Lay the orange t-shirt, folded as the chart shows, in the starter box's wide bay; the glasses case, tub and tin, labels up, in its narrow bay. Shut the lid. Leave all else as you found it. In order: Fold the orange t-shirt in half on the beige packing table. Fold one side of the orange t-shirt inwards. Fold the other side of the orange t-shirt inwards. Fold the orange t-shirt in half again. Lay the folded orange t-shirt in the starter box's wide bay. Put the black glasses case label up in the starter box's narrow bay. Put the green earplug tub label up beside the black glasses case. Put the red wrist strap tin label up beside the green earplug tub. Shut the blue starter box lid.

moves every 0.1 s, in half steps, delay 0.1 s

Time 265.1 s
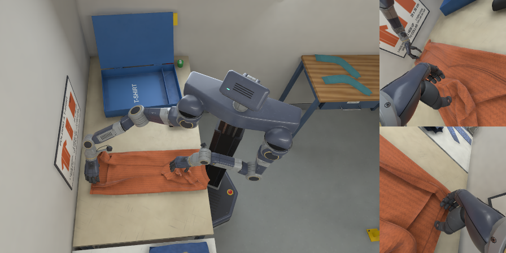C558 R404912414499600505512505401041t515519625i521575625m504575625r487576622l472577609e463832468 L521899424494599486595501468052t515486624i521420625m504419625r488419622l472417610e622871413

R523472475500504500500t500502500i500497500m500497500r500497500l500498500e501488522 L505498462510500503500
R524476469500506500500t500505499m500499500 L503500458510500503500
R525486465t500502500i500497500m500497500r500498500l500498500 L501500460510500503500
R525494461500504500500t500504499m500499500 L499504462510500503500
R526498457500506500500t500500501m500498500r500499500l500498500 L498508466510500501500
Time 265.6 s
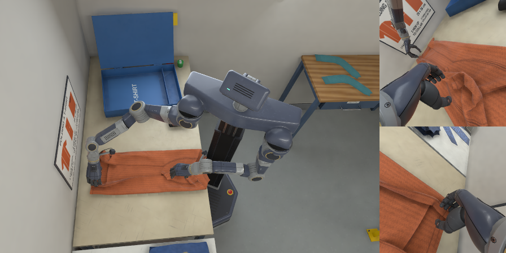C558 R410906407500600506508506400034t515523624i521572625m504573625r487572622l472575609e464830473 L522899415492599494595506468052t515486624i521420625m504419625r488419622l472417610e624871413

R524500459502506500500t500503500i500498500r500499500 L498512471510500501500
R521502460502504500500t500499500i500499500m500498500 L497514477508500503500
R518504468m500499500 L498512484506500503500
R513502477500502500500 L499508490504500501500
R508500489
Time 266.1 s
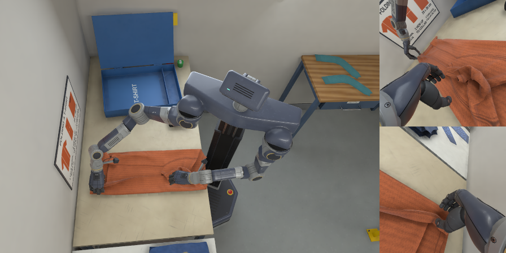C558 R415907396500600507504507400031t515524624i521570625m504570625r487571622l472573609e463831470 L521902407490599502595510469052t515486624i521420625m504419625r488419622l472417610e623871413

hold
L502498500
hold
L502500500
hold
R502500500t500502500i500499500r500498500l501498500 L502502502
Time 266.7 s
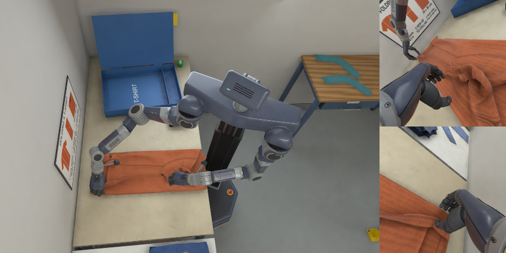C558 R416907395500600507503507400032t515523624i521570625m504570625r487571622l472573609e463832470 L520903407490599503595510469052t515486624i521420625m504419625r488419622l472417610e622871414

R502502498498500502500t501507499i500496499m500498500 L502508502
R503506496496500501500t500504500i500496500m500496500r500496500l500496500e499502496 L504514503
R501510494496500499500t500508498i500496499m500498499 L503522504
R501512494494500499500t499500500i500499500m500498500r500497500l500497500 L501526508
R503512494494500501500t500501501i500497501m500496501r500496500l500495500 L501524510
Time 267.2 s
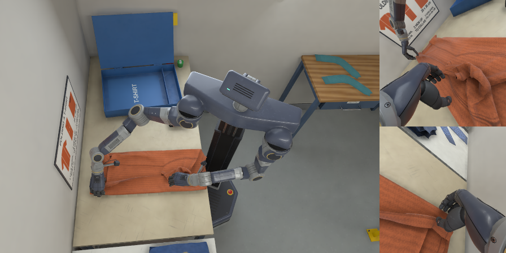C558 R416910393500600504503504400021t515530623i521565625m504567625r488567622l472569609e463832469 L520907407490599503595510469052t515486624i521420625m504419625r488419622l472417610e623871413

R500510498494500501500i500498501r500495500l500495500 L502518512
Rt500502501i500496500m500495500l500496500 L502510514
R501502504498500500500t500502499m500498499r500495500l500495500 L500504516
R501500508t501508498i500494499m500497499r500494500l500494500 L499502520
R502500512t500502500i500499500m500499500r500500499l501500500 L499502522
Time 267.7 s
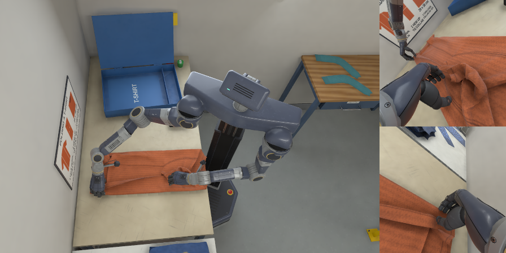C558 R416912393500600501503501400015t515532624i521561625m504562625r487560622l472562609e464835468 L520910411490599503595510469052t515486624i521420625m504419625r488419622l472417610e624871413

R502498514t500503500i500499500m500499500r500498500l500498500 L499502524
R502500516t500508497i500496498m500497499r500498500l500498500 L498500528
R500500518t501511496i500494498m500496499r500496500l500496500 L498500532
R499498520t500506498i500496499m500497499 L496500532
R499498520t500500501i500500501m500499500 L496500532
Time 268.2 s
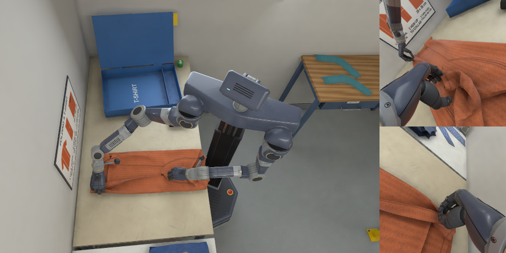C558 R415912397500600501503501400000t516543621i521555623m504558624r487556621l472558609e466835470 L519911418490599503595510469052t515487624i521420625m504419625r488419622l472417610e624871413

R502498518t500497502 L498498530
R502500518t500497502i500501501r500499500l500499500 L498498530
R502500516t500497501r500498500l500498500 L498500528
R500498516t499497501 L498500528
R500498516m500500501r500498500l500498500 L496500528
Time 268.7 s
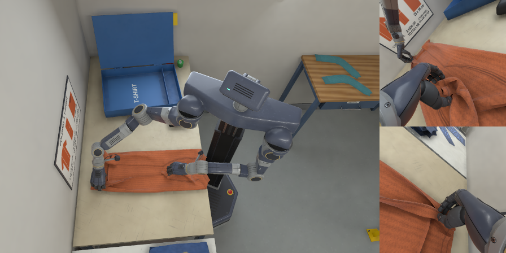C558 R415913402500600501503501400003t516539623i521557625m504558624r487554621l472556609e467836473 L517911426490599503595510469052t515487624i521420625m504419625r488419622l472417610e623871413

R500498516t500498501 L496500528
R502498514 L497500526
R502498514m500499500 L499500526
R500500514r500499500 L499500526
R500498514 L498498528
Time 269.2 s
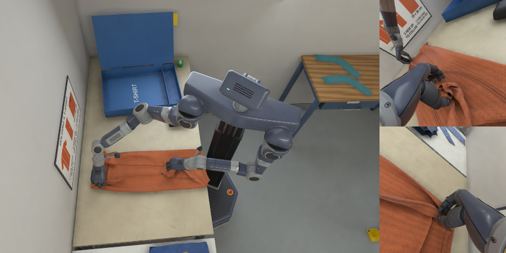C558 R414913405500600501503501400005t515537624i521557625m504557625r487552621l472554609e468836475 L516911433490599503595510469052t515487624i521420625m504419625r488419622l472417610e622871413

R500498514l500499500 L496498528
R500498516e501496506 L496500528
R502498516e501496508 L497500526
R500498516e501496506 L499500526
R500498514 L499500526
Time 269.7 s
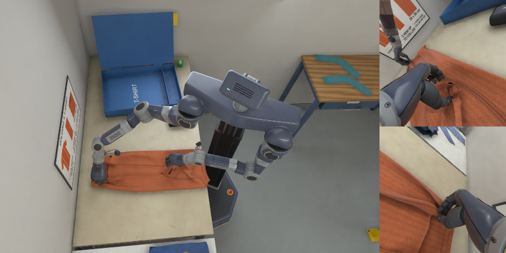C558 R414913409500600500503500400005t515537624i521557625m504557625r487552621l472553609e469836477 L514911440490599503595510469052t515487624i521420625m504419625r488419622l472417610e620870414

R500498514 L498500528
R502498514 L498500528
R502498516 L498498528
R502498516 L499498526
R500498514 L499500526
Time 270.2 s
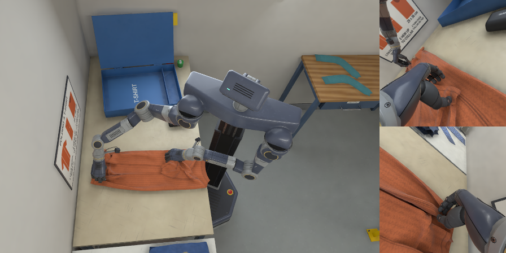C558 R413913413500600501503501400005t515537624i521557625m504557625r487552621l472553609e469836478 L513911447490599503595510469052t515487624i521420625m504419625r488419622l472417610e617870415

R500498514 L497500526
R500498514 L497500526
R500498512 L499500522e488498496
R503498508 L500500514e491500493
R503498504 L501498508e493500495
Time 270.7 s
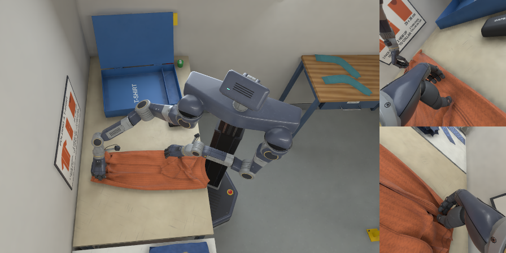C558 R413913417500600500503500400005t515537624i521557625m504557625r487552621l472553609e470836480 L512912454490599503595510469052t515487624i521420625m504419625r488419622l472417610e614870415

hold
hold
hold
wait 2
R502500500 L502496500
R502502498 L502492500
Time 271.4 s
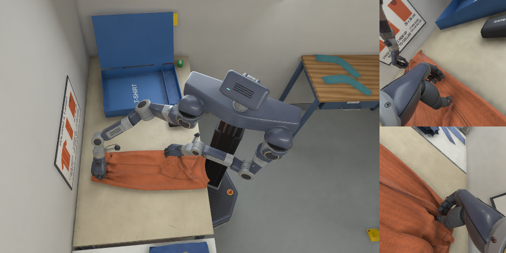C558 R413913417500600501503501400005t515537624i521557625m504557625r487552621l472553609e470836480 L512911454490599503595510469052t515487624i521420625m504419625r488419622l472417610e614870415

R503502496 L502486500
R503502494 L502482500
R503500490 L502480498
R504500486 L503478496
R504500482 L503478492
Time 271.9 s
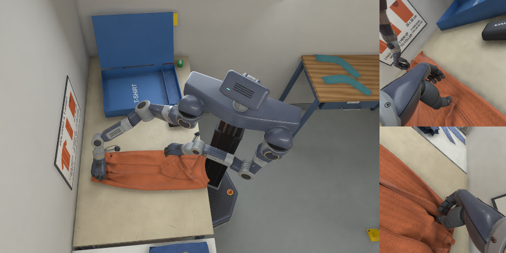C558 R413913415500600501503501400005t515537624i521557625m504557625r487552621l472553609e470836479 L512908454490599503595510469052t515487624i521420625m504419625r488419622l472417610e613870415

R505498480 L503480490
R503498478 L504482486
R503498476 L504482484
R503498476e491496489 L504482482
R505498476e491496489 L504484482
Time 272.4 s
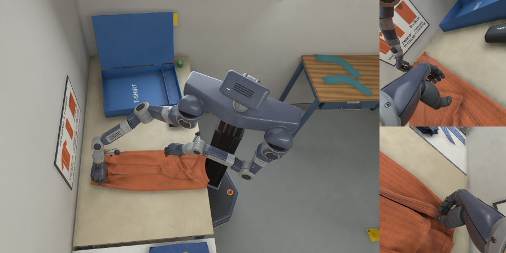C558 R413914410500600501503501400005t515537624i521556625m504557625r487552621l472553609e469836476 L513902451490599503595510469052t515487624i521420625m504419625r488419622l472417610e614870414

R503498480e494498487 L504488484
R504498482e495500489 L504490484
R504498482e495500489 L504490482
R502498482e496500487 L504490482
R502498484e496500487 L504490482
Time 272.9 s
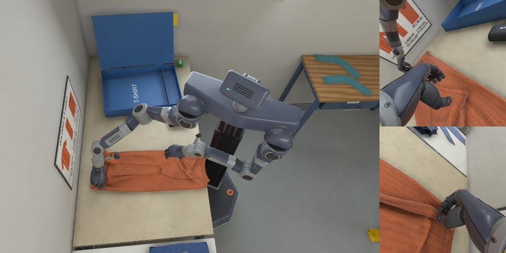C558 R414914404500600501503501400005t515537624i521557625m504557625r487552621l472553609e467836473 L513899446490599503595510469052t515487624i521420625m504419625r488419622l472417610e615870414

R504498484e497500490 L504490482
R504498484e497500492 L505492480
R504498484e495500489 L505494478
R504498486e497500490 L505494478
R502498488e497500492 L504494482
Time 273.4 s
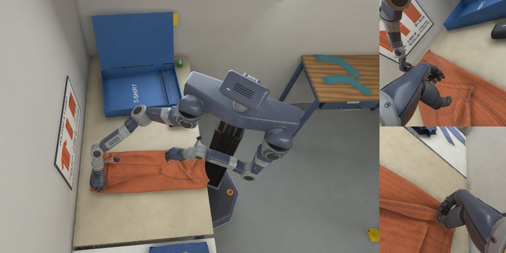C558 R414913399500600501503501400005t515537624i521556625m504557625r487552621l472553609e466836470 L514897441490599503595510469052t515487624i521420625m504419625r488419622l472417610e616870413

R503500490e497502492 L504498486
R503498494e499500496 L503498490
Re500500498 L503498494
hold
hold
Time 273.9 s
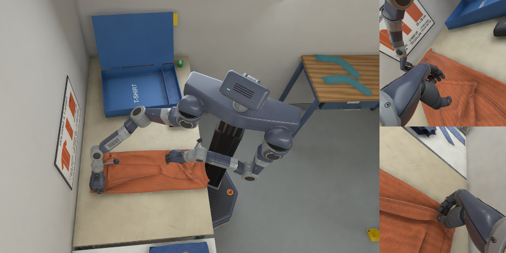C558 R414914397500600501503501400005t516537624i521556625m504557625r487552621l472553609e465836469 L514896437490599503595510469052t515487624i521420625m504419625r488419622l472417610e616870413

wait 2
R502494500 L501498496
R504488501 L500496488498500498500
R504480499 L499494478497500496500
R502478498 L498494471497500496500
R502478498 L494494467497500496500
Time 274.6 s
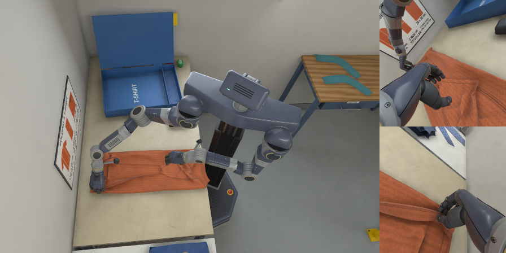C558 R414911397500600501503501400005t516537624i521556625m504557625r487552621l472553609e465835470 L514896434492600502595508469052t515487624i521420625m504419625r488419622l472417610e615870413

R504480499498502500500 L492494465495500495500
R509486495498504500500t499496500i500504500m500504500r500509500l500507500 L491494464497500496500
R515488492500506500500r500508500 L491494464501500496500
R521490491500506500500r500508500e502492512 L489496464501500496500
R526492489500508500500t500499500l500505500 L486494466501500496500
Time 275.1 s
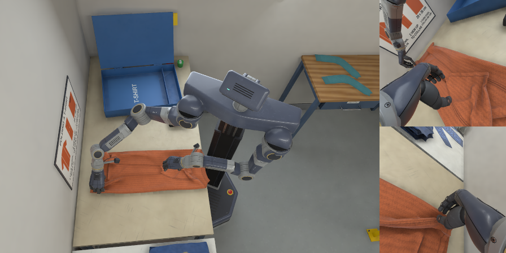C558 R416907395500600500501500400011t515534624i521559625m504559625r487558621l472558609e465834472 L511895424496600500595503469052t515487624i521420625m504419625r488419622l472417610e610870413

R528494487500506500500 L486496470
R530496488500506500500 L486496470498500498500
R526496489 L489498478
R519498492500502500500 L492496485500500498500
R510498497
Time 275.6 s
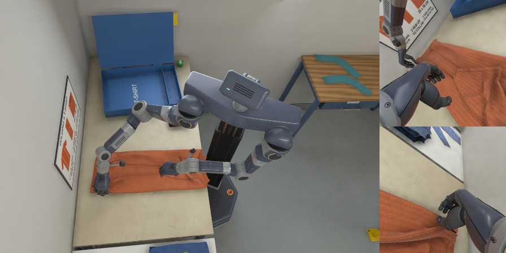C558 R422906392500600500495500400013t515533624i521560625m504561625r487561621l472563609e467833476 L507894416499600499595500469052t515487624i521420625m504419625r488419622l472417610e604868412

L500498498
hold
hold
R496500499
R488502498 L500500500
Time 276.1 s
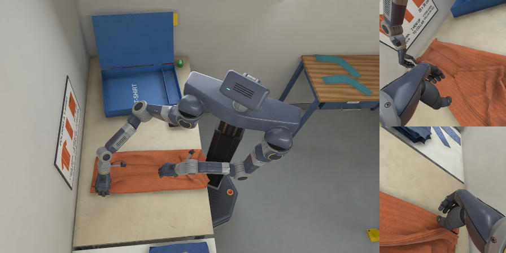C558 R423906391500600500495500400013t515533624i521560625m504561625r487561621l472563609e467833476 L507894415500600500595500469052t515487624i521420625m504419625r488419622l472417610e603867412

R478504499 L498500498
R472506498500498502500 L497498494
R470508498 L495498491
R470506498500498500500 L493500491
R472504500500498500500 L491498491
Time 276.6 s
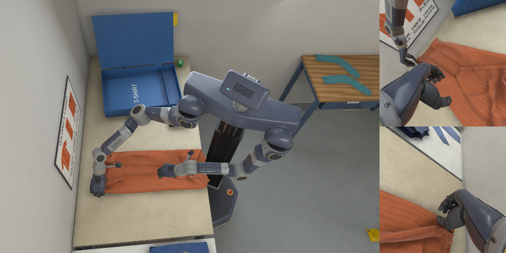C558 R416909391500600500496500400013t515533624i521560625m504561625r487561621l472563609e465834471 L505894413500600500595500469052t515487624i521420625m504419625r488419622l472417610e602867412

R477504503500498502500 L489498491
R485502504500498502500 L489500491
R493502505500498500500 L489498491t500501500i500499500r500499500
R496500512 L487498488
R498500518e497496506 L486498486500498500500t500502500i500499500m500499500r500498500l500499500
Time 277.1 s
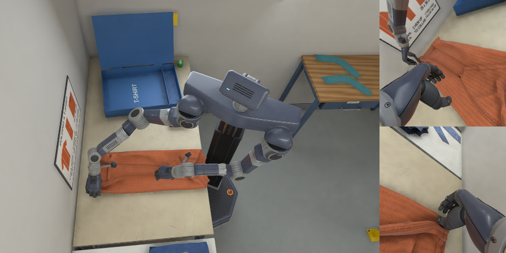C558 R411910391500600500498500400013t515533624i521560625m504561625r487561621l472563609e463834465 L502894410500600500595500468053t515487624i521419625m504419625r487419622l472417610e598866411

R497498526e500496512 L484498484
R498498532e504498515 L482498484i500499500m500498500l500498500
R499498536 L482500484500498502500r500499500
R499498538 L482498482t501501500i500498500r500499500
R497498536 L482498482500498500500r500499500e476490501
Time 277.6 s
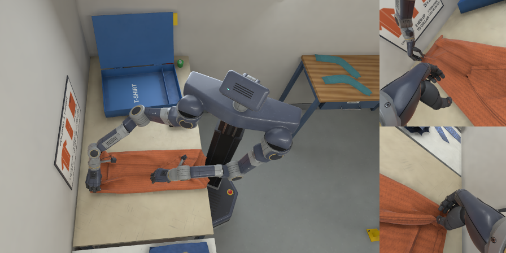C558 R409910399500600500497500400013t515533624i521560625m504561625r487561621l472563609e464834469 L496894405500600500595500470056t515489624i521418625m504418625r487417622l472415610e593864410

R498500532 L482498482t500502500m500499500r500498500l500499500
R500500530 L484500486500498500500i500499500r500499500
R500500530 L482498484i500499500m500498500r500499500l500499500
R500500530 L484498484r500499500
R500500530 L484498484498498502500t500501500i500499500l500499500
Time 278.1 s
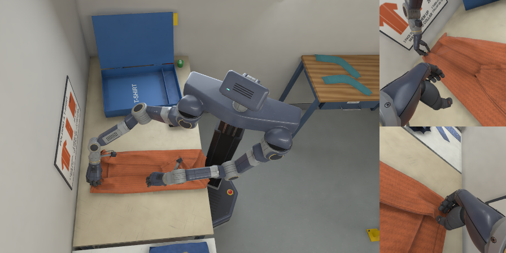C558 R408911408500600500498500400013t515533624i521560625m504561625r487561621l472563609e466834473 L491894400500600500596500471059t515490624i521416625m504416625r487416622l472413610e588862409

R500500530 L484498484500496502500i500499500r500499500
R501500526 L486498486500496500500t500501500i500499500m500499500r500499500
R499500520 L489500489
R500498514 L493498493
hold
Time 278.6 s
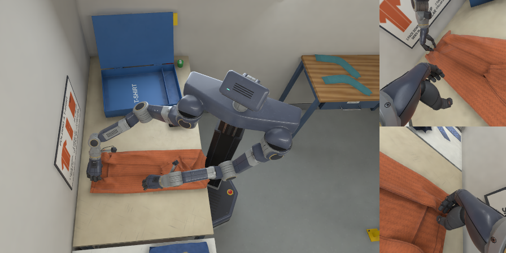C558 R407911414500600500498500400013t515533624i521560625m504561625r487561621l472563609e468835476 L486894396500600500596500474061t515491624i521415625m504415625r487414622l472412610e584859407

hold
hold
hold
hold
R503490508500504500500t500499500i500502500m500502500r500501500l500502500 L496498497t500501500i500499500m500499500r500499500l501499500
R504480517500510500500t500496500i500505500m500505500r500505500l500505500e507488525 L491498493t500503500i500498500m500498500r500498500l501498499
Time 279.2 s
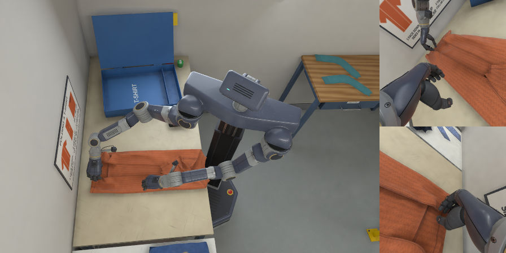C558 R407911415500600500497500400013t515533624i521560625m504561625r487561621l472563609e468835476 L486894396500600500596500474062t515491624i521415625m504415625r487414622l472412610e583859407

R507468525500516502500t500495500 L485498490500498500500i500498500r500498500
R510462532500522500500i500504500m500504500r500504500l500504500 L483498488i500498500m500498500r500498500l500498499
R513464536500526500500t500494500i500505500m500505500r500505500l500505500 L483498488500498502500
R514472534500526500500t500496500 L485498492500498502500t500501500l499496499
R510484519498516500500e523508521 L492500497
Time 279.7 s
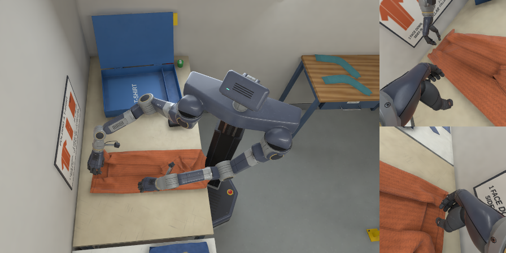C558 R409903422500600500478500402027t515526624i521568625m504568625r487568621l472571609e473832488 L481894393500600500597500475067t515494624i521412625m503412625r487412622l473413610e579856405

R505494507e519532494
R502498500500500500500e519546478
Re520548472 L502498500
Re518544470
Re516540468
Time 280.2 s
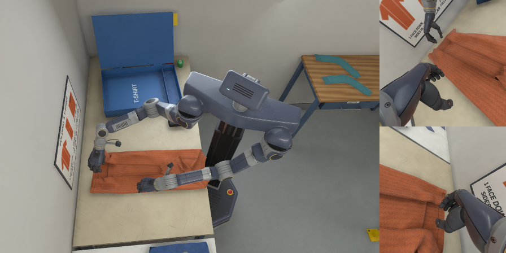C558 R410902424500600500474500403030t515525624i521569625m504570625r487570621l472572609e480840488 L480894392500600500597500475067t515494624i521412625m503412625r487412622l473410609e578855405

R504498501e515538466
Re513536463
Re511534463
Re511530461
Re509526459
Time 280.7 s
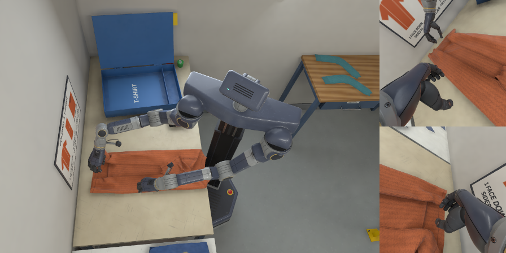C558 R410902424500600500474500403030t515525624i521569625m504570625r487570621l472572609e485851479 L480894392500600500597500475067t515494624i521412625m503412625r487412622l473410609e578855405

Re507522459
Re505520460
Re503518460
Re503516460
Re503514460
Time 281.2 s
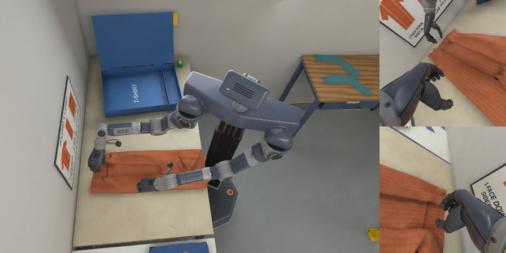C558 R410902424500600500474500403030t515525624i521569625m504570625r487570621l472572609e487857468 L480894392500600500597500475067t515494624i521412625m503412625r487412622l473410609e578855405

Re501510460
Re499508460
Rt500498500i500501500m500501500r500501500l501501500e499506462
R507494509500508500500t500496500i500503500m500503500r500503500l501503500 L498500500i500499500r500499500l500499500
R513486524500518500500t500498500i500501500m500501500r500501500l500501500 L492498497r501500500l499500500
